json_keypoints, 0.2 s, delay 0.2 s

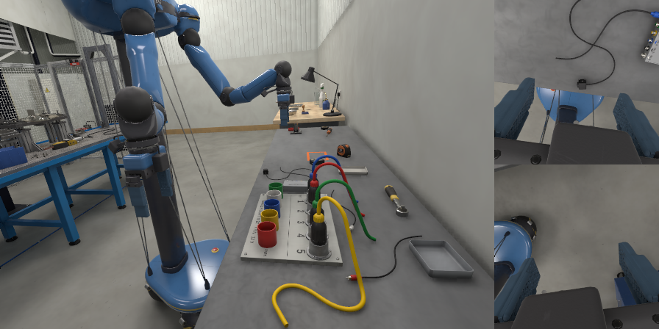R 325 -666 190, 0 0 -100, 0 -100 0, 94. L 571 41 245, 0 0 -100, 0 -100 0, 94. Base. Camera 681 -1150 444, -24 92 -31, 97 22 -9
{"right": {"points": [324.8, -666.0, 309.9, 324.8, -609.2, 189.8, 324.8, -723.2, 190.0]}, "left": {"points": [570.2, 41.2, 364.9, 570.6, -16.1, 245.1, 570.5, 97.9, 244.8]}, "base": [0.0, 0.0, 0.000]}

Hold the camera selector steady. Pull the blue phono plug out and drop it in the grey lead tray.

{"right": {"points": [325.0, -667.2, 309.1, 325.0, -610.2, 189.1, 325.0, -724.2, 189.1]}, "left": {"points": [570.2, 39.8, 365.2, 570.5, -17.3, 245.2, 570.5, 96.7, 245.1]}, "base": [55.7, -56.7, -0.079]}
